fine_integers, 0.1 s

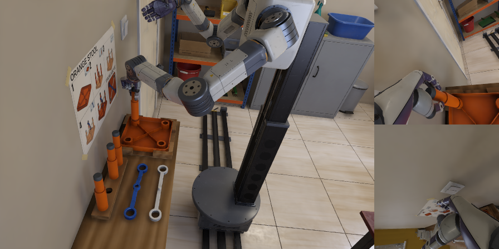R 506 -66 544, -3 99 14, 90 8 -43, 96, tips 15 -12 123, 21 106 124, 4 106 125, -13 107 122, -28 104 102. L 576 73 183, -1 1 -100, -47 88 1, 26, tips 15 -26 124, 24 -67 125, 5 -67 125, -10 -43 56, -22 -42 51. Base. Camera 347 1073 839, -2 -78 -62, -99 -5 10
50571,-6629,54404,-12555,-8104,-8938,9600,1493,-1202,12307,2112,10563,12425,394,10632,12533,-1255,10667,12163,-2813,10436,10223,57641,7347,18317,7626,-30438,-209,2598,1482,-2597,12398,2404,-6695,12513,546,-6696,12465,-992,-4290,5606,-2183,-4176,5086,0,0,0

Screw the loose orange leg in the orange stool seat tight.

50569,-6598,54403,-12556,-8101,-8938,9600,1492,-1200,12307,2112,10562,12425,393,10631,12533,-1256,10666,12164,-2813,10435,10224,57635,7342,18317,13160,-28460,-195,3410,1514,-2198,12399,2405,-7125,12509,546,-7109,12467,-992,-3990,6006,-2183,-4076,5386,-1,1,1
